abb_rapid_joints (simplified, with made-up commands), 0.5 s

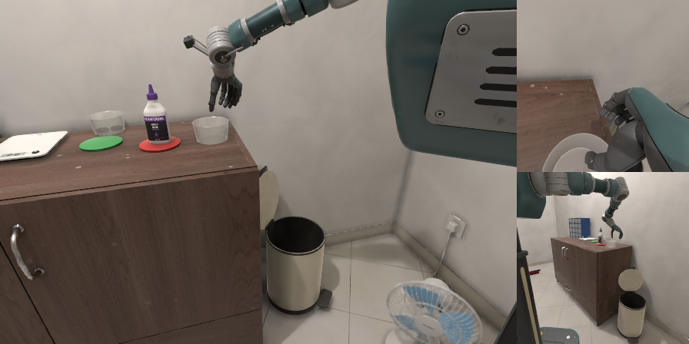R joints 99 52 -124 76 -124 62 -51, 664 -439 902, 34 5 -94, 17 -99 1, 56, tips 15 11 124, 21 82 125, 4 82 126, -13 83 122, -28 84 109. Torso joints 691. Camera 84 288 1119, 46 -77 -45, -86 -50 -2
MoveAbsJ [98.5,52.1,-124.2,75.9,-124.4,61.9,-51.4], v10, fine, tool0;
g_MoveTo 56.2;
Set_thumb [15.3,11.1,124.1];
Set_index [20.8,82.2,124.7];
Set_middle [3.5,82.5,125.8];
Set_ring [-12.9,82.7,122.0];
Set_little [-27.8,84.5,109.3];
Set_torso [691.1];

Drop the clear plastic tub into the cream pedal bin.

MoveAbsJ [93.6,50.0,-124.3,72.9,-126.3,58.7,-48.3], v80, fine, tool0;
g_MoveTo 19.8;
Set_thumb [15.3,30.5,124.2];
Set_index [20.8,62.4,125.1];
Set_middle [3.5,64.5,125.1];
Set_ring [-12.9,66.7,121.9];
Set_little [-27.8,67.8,109.4];
